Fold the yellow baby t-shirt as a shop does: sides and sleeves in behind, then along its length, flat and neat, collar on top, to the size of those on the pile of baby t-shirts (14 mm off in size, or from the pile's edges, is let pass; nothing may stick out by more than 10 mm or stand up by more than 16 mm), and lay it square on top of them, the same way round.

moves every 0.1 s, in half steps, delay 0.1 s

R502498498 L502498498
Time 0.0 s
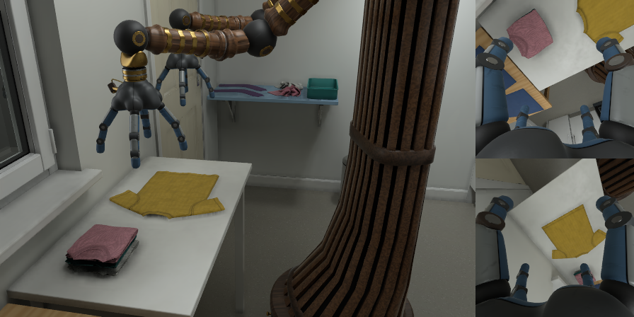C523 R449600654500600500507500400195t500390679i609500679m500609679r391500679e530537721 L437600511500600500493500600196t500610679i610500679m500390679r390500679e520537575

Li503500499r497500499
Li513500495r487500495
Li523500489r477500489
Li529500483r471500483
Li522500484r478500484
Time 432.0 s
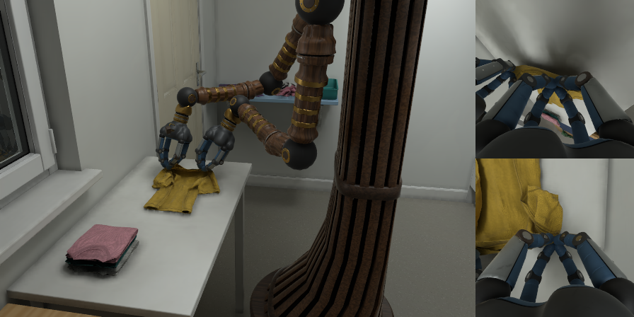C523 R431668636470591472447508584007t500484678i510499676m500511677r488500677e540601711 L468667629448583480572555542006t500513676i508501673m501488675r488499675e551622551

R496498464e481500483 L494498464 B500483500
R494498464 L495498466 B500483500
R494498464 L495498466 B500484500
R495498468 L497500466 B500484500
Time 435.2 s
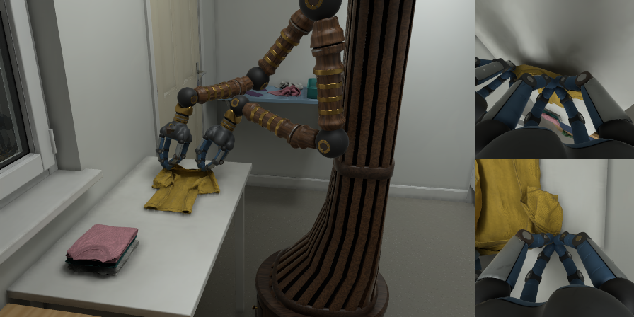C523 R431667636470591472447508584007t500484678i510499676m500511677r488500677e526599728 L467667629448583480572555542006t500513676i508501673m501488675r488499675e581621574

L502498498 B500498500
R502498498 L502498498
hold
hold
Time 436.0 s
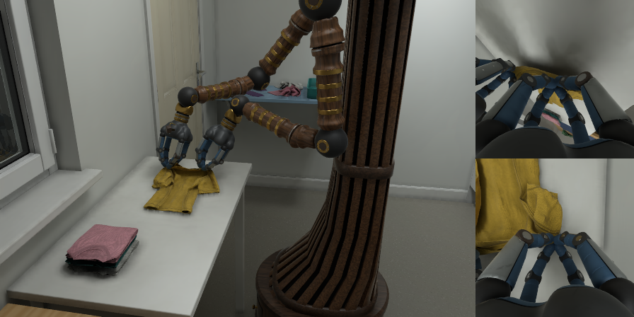C523 R431667638469591472447508584007t500484678i510499676m500511677r488500677e527600730 L467667631448583479572556541006t500513676i508501673m501488675r488499675e581621575

R503500522498500500500 L503500522498500500500
R504500524498500500500 L504500524498500500500
R504500526496500501500 L504500526498500500500
R503500530e513500520 L502500528496500501500
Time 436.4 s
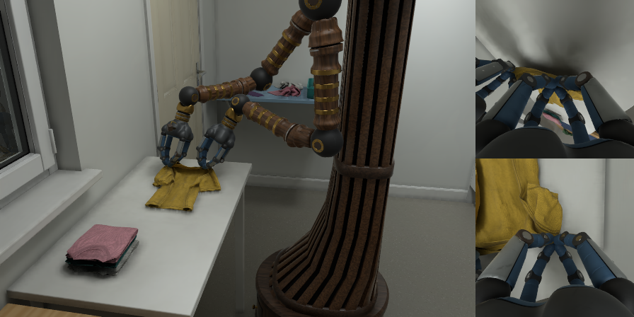C523 R431668643469590470447510584007t500484678i510499676m500511677r488500677e530601732 L468667636448582478572557541006t500513676i508501673m501488675r488499675e577622577

R503500532498500500500 L505502530496500501500
R503502532496500501500 L505502534496500501500
R505502534496500501500 L505500534
R506502536496500501500 L508502535496500501500
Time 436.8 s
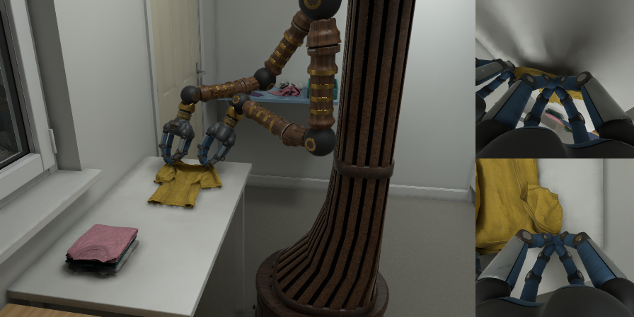C523 R431668650469589468447512584007t500484678i510499676m500511677r488500677e535602737 L468668643447581475571558539006t500513676i508501673m501488675r488499675e572622580

R504502538496500501500e520502521 L508502537496500501500
R504504540496500501500e520500523 L508504537496500501500
R504504540494500501500e522502521 L506504540496500501500
R506504536494500501500 L508504537496500501500
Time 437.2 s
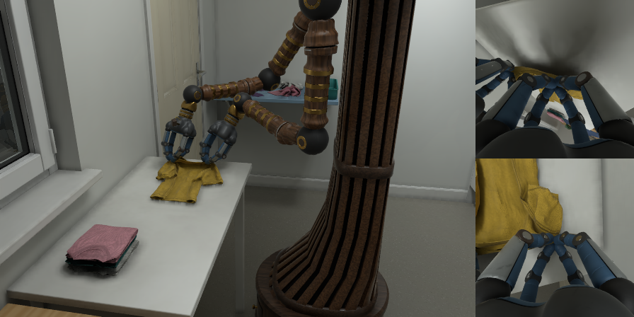C523 R432669658468588464447514583007t500484678i510499676m500511677r488500677e540603741 L470669651447580472571560537006t500513676i508501673m501488675r488499675e567622584

R505504534496500501500 L507504533496502501500
R507506529496500501500 L507504529496500501500
R506506525 L508504523496500501500
R506504523498500500500 L508504523
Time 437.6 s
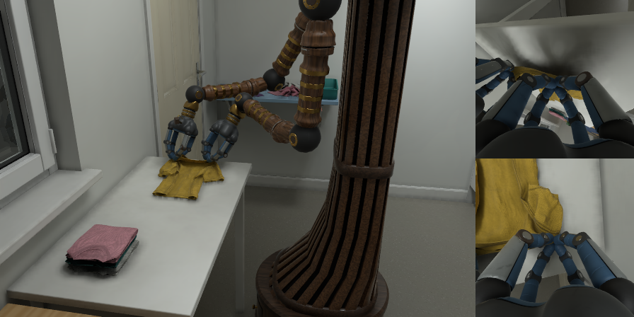C523 R433670666467586461447517583007t500484678i510499676m500511677r488500677e546604744 L471670659446578469570562535006t500513676i508501673m501488675r488499675e561622589

R505504519496500501500 L507506521498500500500
R505504517496500501500e508498511 L505504517498500500500
R504506515 L504504515498500500500
R502504516498500500500 L504506514498500500500
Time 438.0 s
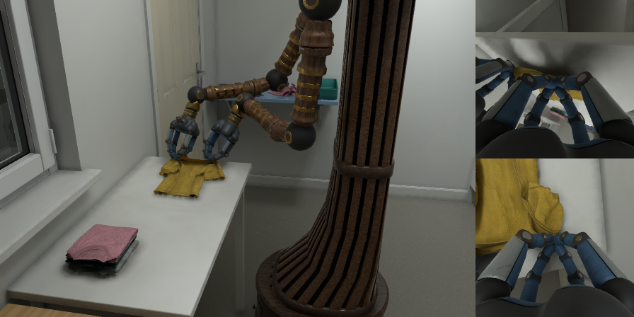C523 R434672670467585459447519582007t500484678i510499676m500511677r488500677e550605746 L472671663446577468570563533006t500513676i508501673m501488675r488499675e557622592

R504504512 L504506512498500500500
R504504510498500500500 L504502512498500500500
R503504508 L505502507
R503502506 L503502506498500500500
